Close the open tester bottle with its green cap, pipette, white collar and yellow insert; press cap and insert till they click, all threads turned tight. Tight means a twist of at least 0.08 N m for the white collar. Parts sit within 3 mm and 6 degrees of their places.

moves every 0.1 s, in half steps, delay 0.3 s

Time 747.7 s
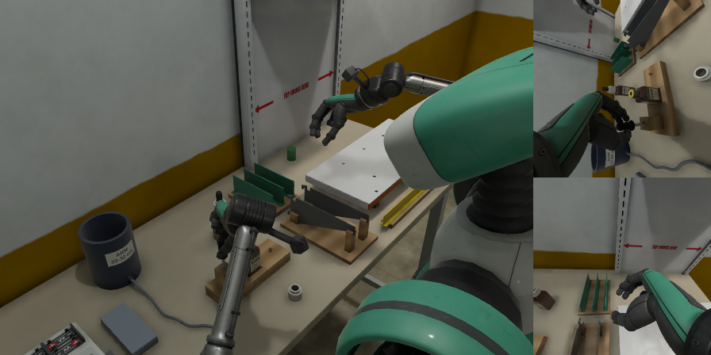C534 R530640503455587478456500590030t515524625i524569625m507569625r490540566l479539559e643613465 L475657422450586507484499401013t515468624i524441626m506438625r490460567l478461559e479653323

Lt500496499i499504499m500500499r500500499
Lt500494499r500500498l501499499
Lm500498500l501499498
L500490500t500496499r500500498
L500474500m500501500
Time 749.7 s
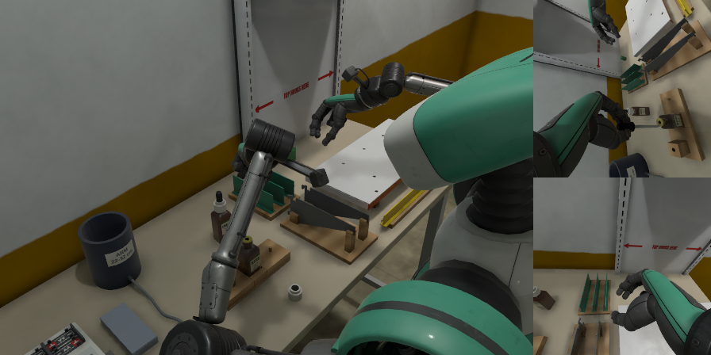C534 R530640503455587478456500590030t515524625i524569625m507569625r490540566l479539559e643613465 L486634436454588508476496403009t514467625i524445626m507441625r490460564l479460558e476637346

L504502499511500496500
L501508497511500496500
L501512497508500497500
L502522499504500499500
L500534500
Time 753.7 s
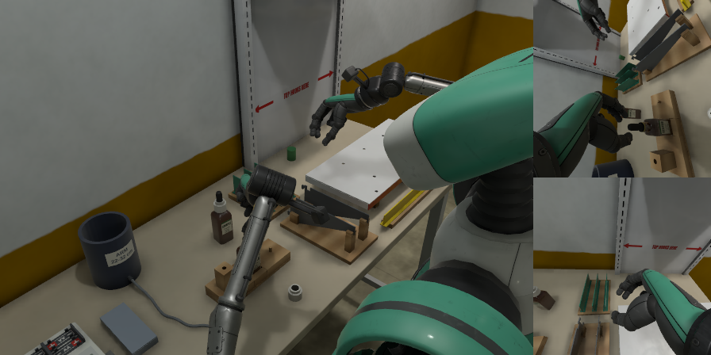C534 R530640503455587478456500590030t515524625i524569625m507569625r490540566l479539559e643613465 L488649435457589514480506402029t515475625i524431625m507432625r490460566l478461559e479649336

L531526480503456480500
L531530480503456480500
L533534480504456482500e514512503
L533534480504456482500e507504502
L529534481503456480500e503502503
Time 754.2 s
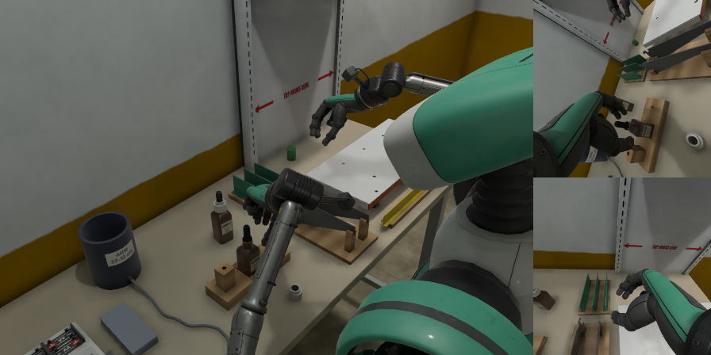C534 R530640503455587478456500590030t515524625i524569625m507569625r490540566l479539559e643613465 L496654430470595504518510402042t515482625i524424625m507425625r490460566l479461559e484654339

L531538480503456480500e499498504
L531542480503454480500e503502501
L529544479504456482500e508508499
L526550482505464483500e508512493
L519554487503472486500e510518488
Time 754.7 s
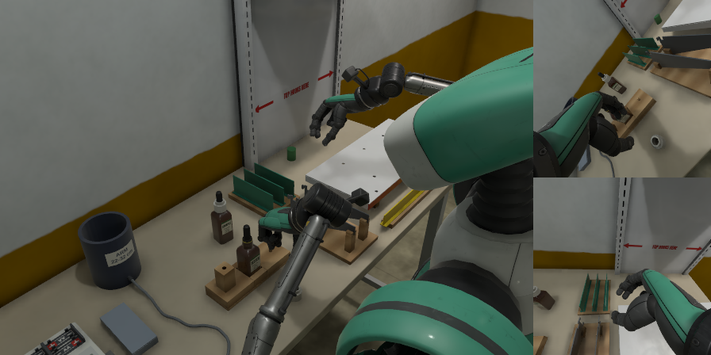C534 R530640503455587478456500590030t515524625i524569625m507569625r490540566l479539559e643613465 L505664424488599499558506419042t515482625i524424625m507425625r490460566l479461559e486656340

L510546492501482491500
L505534496
L502518499
hold
hold
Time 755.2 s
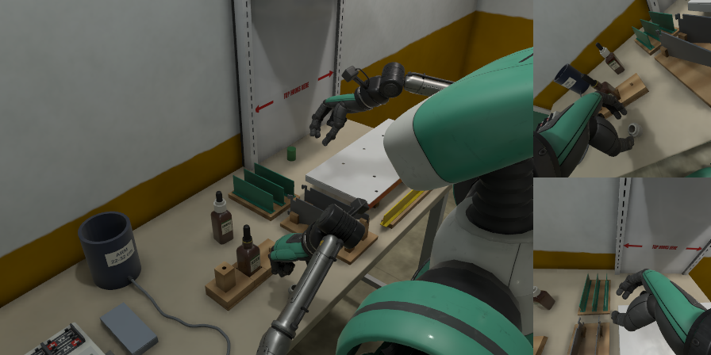C534 R530640503455587478456500590030t515524625i524569625m507569625r490540566l479539559e643613465 L511677421500600500578500437042t515482625i524424625m507425625r490460566l479461559e489660337

hold
L497508499
L497520499
L499530498
L500532500t500495500i500503500m500503500
L500528500t500493500i500505500m500505500
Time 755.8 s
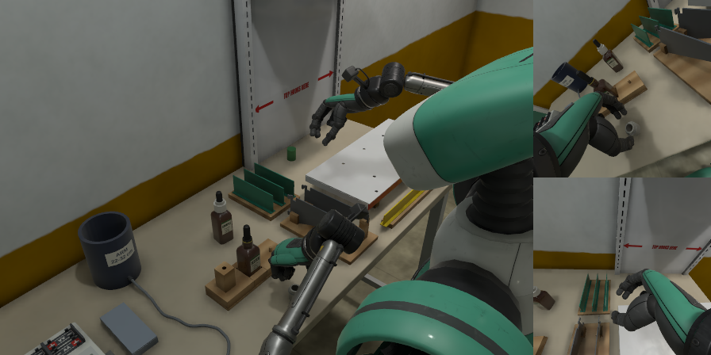C534 R530640503455587478456500590030t515524625i524569625m507569625r490540566l479539559e643613465 L510679421500600500578500437042t515482625i524424625m507425625r490460566l479461559e489661336

L500522500t500493500m500505500
L499512498t500494500i500505500m500505500
Lt500495500i500505500m500505500
Lt500495500i500505500m500505500
Lt500498500i500505500m500505500
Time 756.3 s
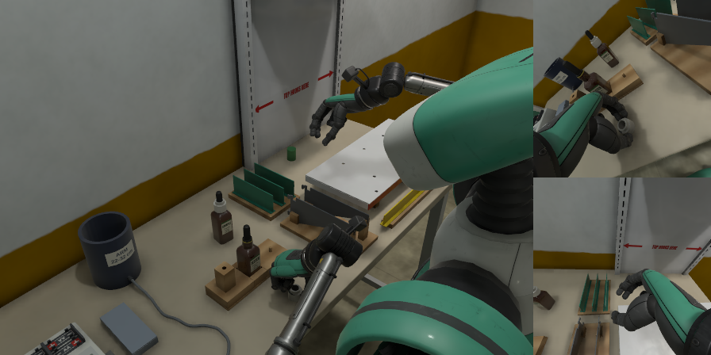C534 R530640503455587478456500590030t515524625i524569625m507569625r490540566l479539559e643613465 L510687421500600500578500437031t515475625i524429625m507429625r490460566l479461559e490662333

Lt500497499i500501500m500501499
Lt501494498i499501499m500502499r500500498l500499499
Lr500500497l501499498
Lt501493498i499503499m500503499l501500497
L500498500t500494499m500504499r500500497l501500497
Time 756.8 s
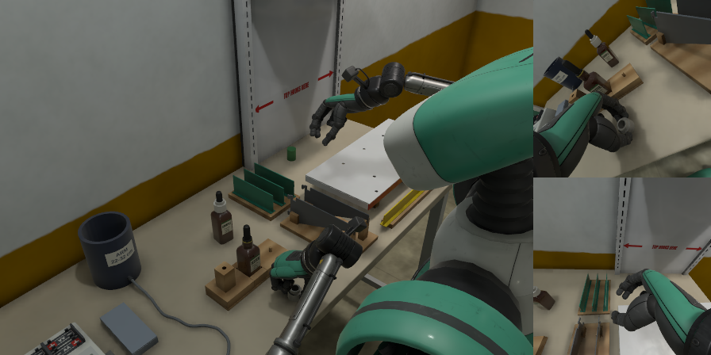C534 R530640503455587478456500590030t515524625i524569625m507569625r490540566l479539559e643613465 L510687421500600500578500437025t515473625i524433626m507433626r490460566l479461559e490663333

L500486500
L500470500500498500500
L499446503r500499499l500499499e494484524
L495426504500496500500e489474534
L488420508500490500500e484466544
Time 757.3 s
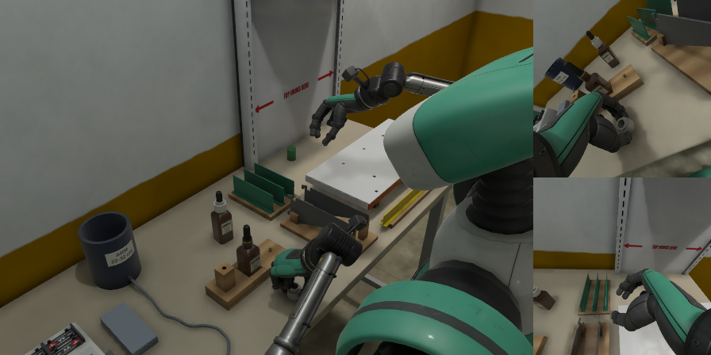C534 R530640503455587478456500590030t515524625i524569625m507569625r490540566l479539559e643613465 L510685421500600500578500437024t515472625i524433625m507433625r490460562l479461556e490662333

L483424511500486500500e468444548
L476424515498480501500e435388549
L461422522498468501500e426344548
L446426528499458498500e447344542
L441438532499454498500e475370537
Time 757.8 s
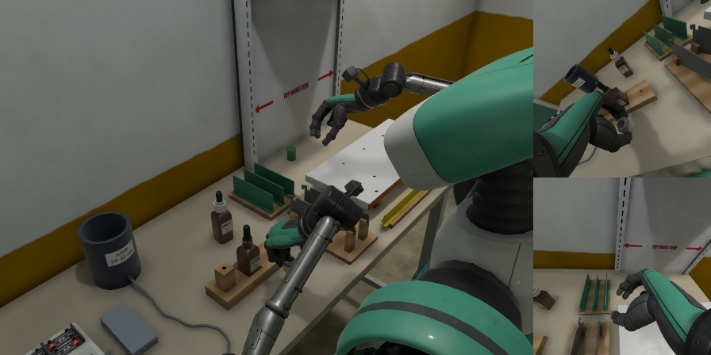C534 R530640503455587478456500590030t515524625i524569625m507569625r490540566l479539559e643613465 L507666423500600500583500444024t515472625i524433625m507433625r490459561l479460555e486654342

L442446534500454500500e493394534
L446452532500456500500e505410532
L451464528500460500500e512434528
L459480523501468502500e515460524
L473500514501478502500e510480516
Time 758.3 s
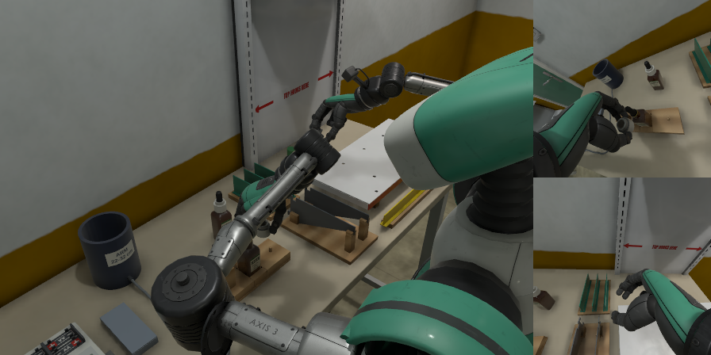C534 R530640503455587478456500590030t515524625i524569625m507569625r490540566l479539559e643613465 L493649431500600499598500480024t515472625i524433625m507433625r490459561l479460555e474618354

L487514507500490500500e505492507
L494516502e501496502
L500510500
hold
hold
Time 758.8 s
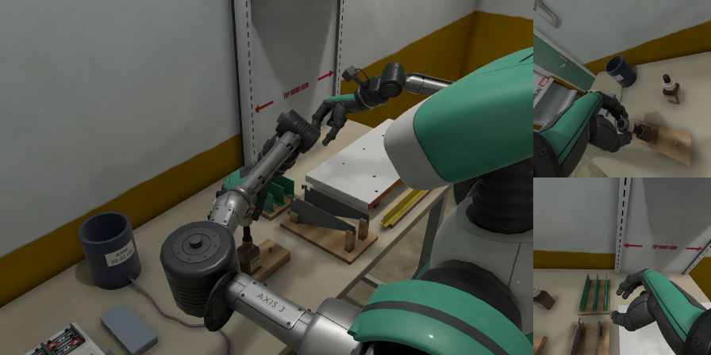C534 R530640503455587478456500590030t515524625i524569625m507569625r490540566l479539559e643613465 L486647435500600499600500501024t515472625i524433625m507433625r490459561l479460555e477607359

hold
L503504501499500503500
L504512501497500503500e505492507
L504518501e503488503
L500520500e500492500
L500530500e500494500
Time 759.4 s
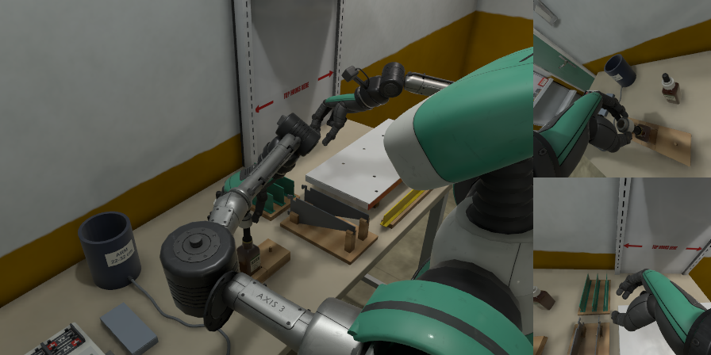C534 R530640503455587478456500590030t515524625i524569625m507569625r490540566l479539559e643613465 L486649436499600499600501501024t515472625i524433625m507433625r490459561l479460555e477607359

L499542498e500496500
L498536501e499498498
L500526500
L500518500
L500514500
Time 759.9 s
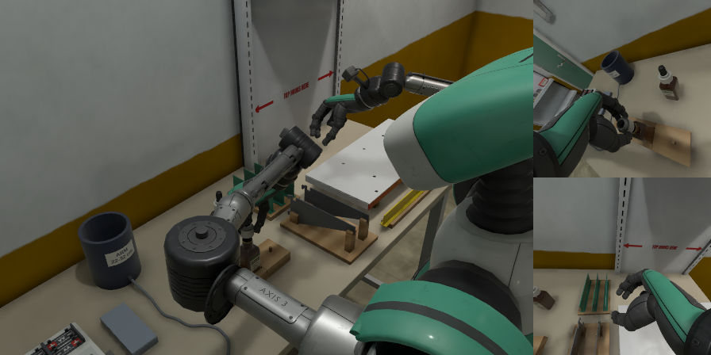C534 R530640503455587478456500590030t515524625i524569625m507569625r490540566l479539559e643613465 L486657436498600497600502501024t515472625i524433625m507433625r490459561l479460555e478605359

hold
hold
L499502498
hold
L500502500500502500500t500492498i500503500m499504499
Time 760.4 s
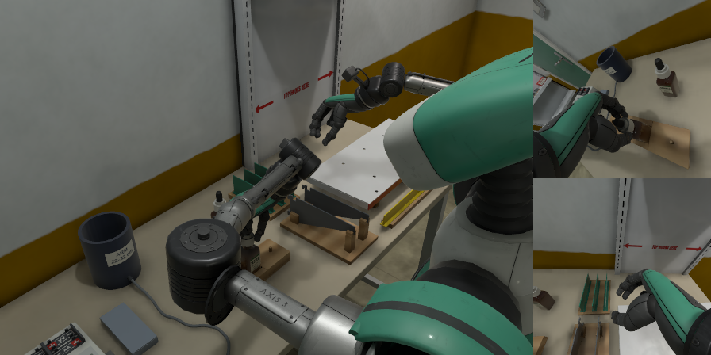C534 R530640503455587478456500590030t515524625i524569625m507569625r490540566l479539559e643613465 L486661436498600498600502501024t515472625i524433625m507434625r490459561l479460555e478607360

L498500501501518497500t500488497i500505499m499506498r499499498l500500499
L497500499503540497500t501487497i500506499l500500498
L497500499503566497500r500499497
L497500499501588497500r500499497l500499498e462488429
L497500499502598499500l500499498
L500500500502600499500
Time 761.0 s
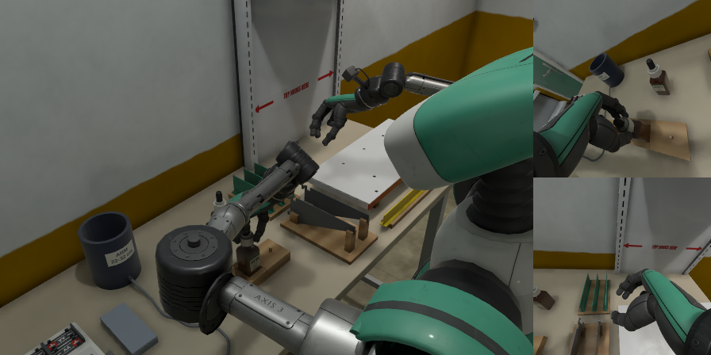C534 R530640503455587478456500590030t515524625i524569625m507569625r490540566l479539559e643613465 L486661436500600499598500480023t515472624i524434625m506434625r490458559l478460554e475607356

L500502500500602500500e474504427
L500502500500600500500
L500500500502594499500
L498500501502590499500
L498502501502588499500
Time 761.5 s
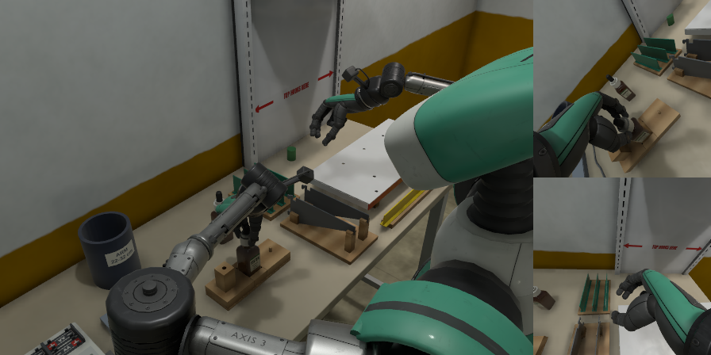C534 R530640503455587478456500590030t515524625i524569625m507569625r490540566l479539559e643613465 L486662436500600499545499410023t515472625i525434625m506434625r490458557l478459552e466606337

L500502500499586498500
L500502500499588498500
L501502502500596500500
L503502501500600500500e521524565
L502502499500600500500
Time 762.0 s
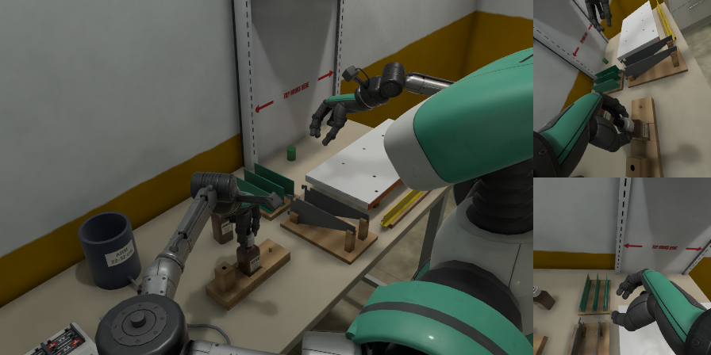C534 R530640503455587478456500590030t515524625i524569625m507569625r490540566l479539559e643613465 L486662435500600499464499407023t515471625i525434625m506434625r490458557l478459552e465611331

L502502499500602500500
L502502499498602501500t499488497r500499499l500500499e554492602
L504502499498590501500
L504502499498570501500
L501500497498544501500t500493498i499503499m500503499
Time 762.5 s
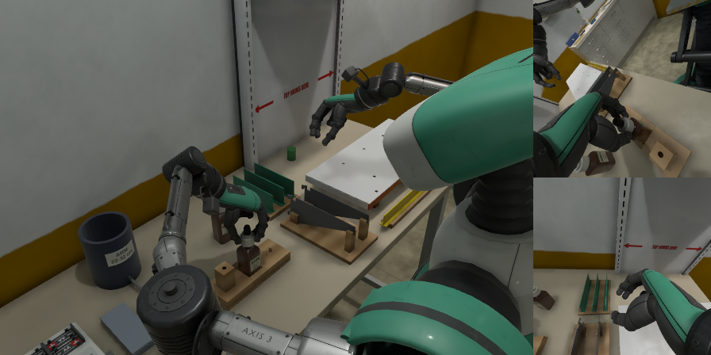C534 R530640503455587478456500590030t515524625i524569625m507569625r490540566l479539559e643613465 L486662436501600500402501482023t515472625i525434625m506434625r490458557l478459551e474616354

L499500498499520503500t501499500i499500500m500501500r500501500l500500501
L499500498499506503500t501501500i500499500m500499500
Lt501501500i500498500m500498500
L500500500t500501500i501497500m500497500
Lt500502500i500497500m500497500
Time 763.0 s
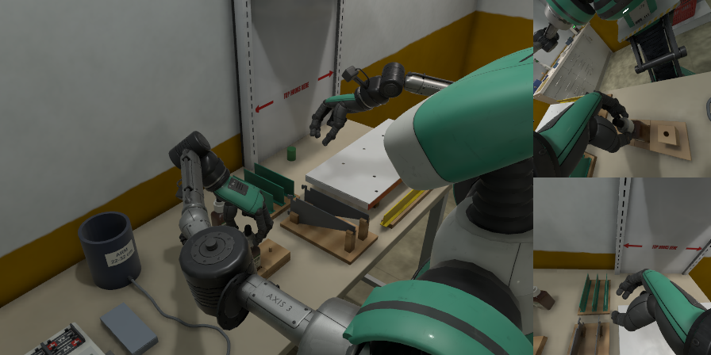C534 R530640503455587478456500590030t515524625i524569625m507569625r490540566l479539559e643613465 L486662436501600500402501518024t514473625i524434625m506434625r490457556l478459551e482614364

Lt500506500i500496500m500495500r500500503l501500501
Lt500506500m500497500r500501504l501503503
Lt501504500r500503505l501501503
L500500500500496500500t500501500r500501506l501501506
L500498500500480500500t500499500l501500505
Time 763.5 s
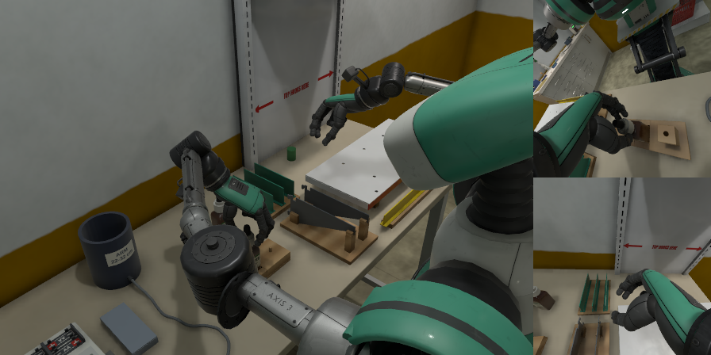C534 R530640503455587478456500590030t515524625i524569625m507569625r490540566l479539559e643613465 L486662436501600500402501518033t515477625i524429625m506429625r490458557l478459552e482614365

L500498500500458500500i499500500r500499503
L497498499500432500500r500500502e450506425
L497498499500410500500l500500501
L499498498502400499500
L500498500502400499500r500500501e458494407
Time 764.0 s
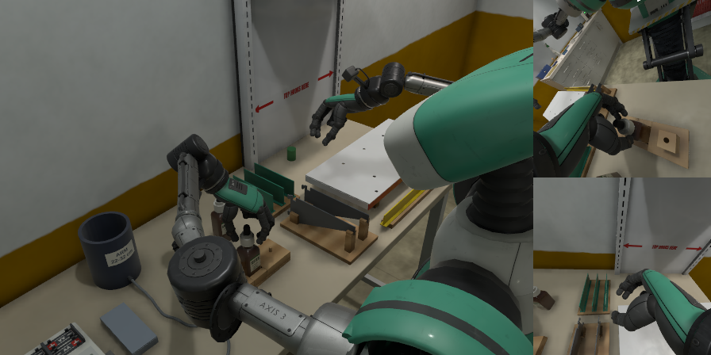C534 R530640503455587478456500590030t515524625i524569625m507569625r490540566l479539559e643613465 L487662436500600499400500496036t515479625i524428625m506428625r490459564l479461559e478615360

L500498500502400499500
L500498500502402499500
L502498499502406499500
L502498499502410499500
L502498499502412499500
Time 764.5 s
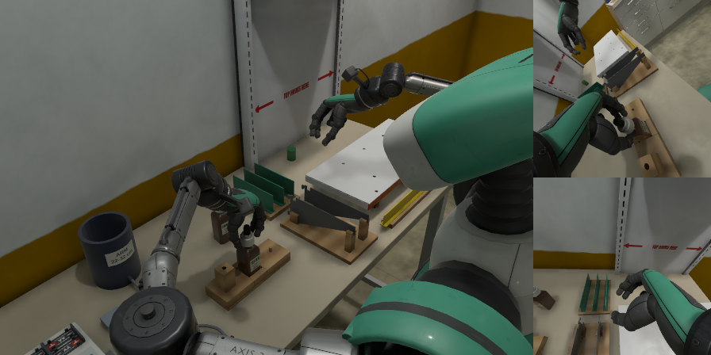C534 R530640503455587478456500590030t515524625i524569625m507569625r490540566l479539559e643613465 L486662436500600499443499418036t515479625i523428625m506428625r490460566l479461559e466614337

L500498500502410499500
L499498503500406500500
L499498503500402500500
L500500500500400500500
L500500500500398500500e527496575
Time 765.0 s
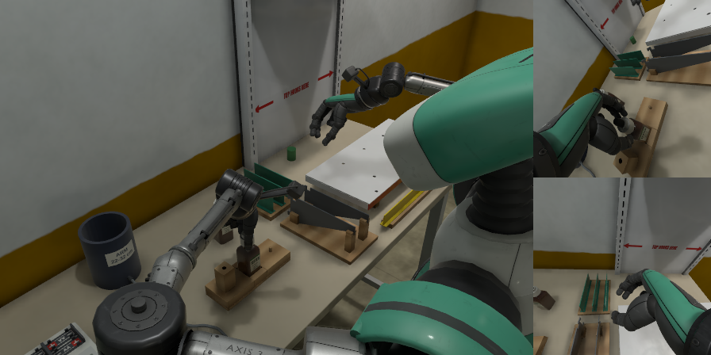C534 R530640503455587478456500590030t515524625i524569625m507569625r490540566l479539559e643613465 L486662435500600499524500403036t515479625i523428625m506428625r490460566l479461560e465606331

L500500500498398501500
L502500499498398501500t500498500
L504502499497412499500t500494500i500505500m501505500e538508571
L502500499498436501500
L499500498498462501500t500494500i500505500m500505500
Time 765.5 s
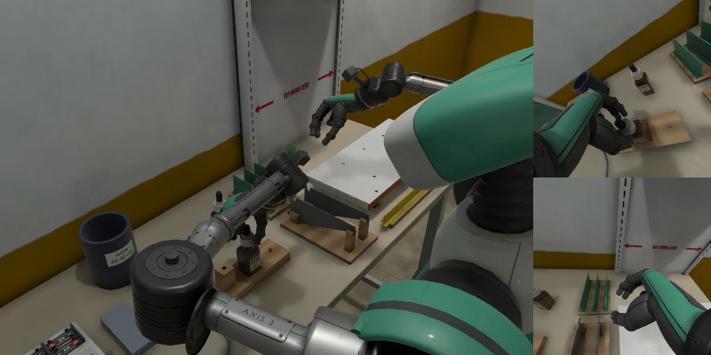C534 R530640503455587478456500590030t515524625i524569625m507569625r490540566l479539559e643613465 L486661436500600500592500461036t515479625i523428625m506428625r490460566l479461560e470604347

L501500497498484501500t500494500i500505500m500505500
Lt500500499i500501500m500505500
Lt501498499i500501500m500501500
Lt501493498i500503499m500501499r500500499
Lt501487497i500505498m500502498r500500497l500500497
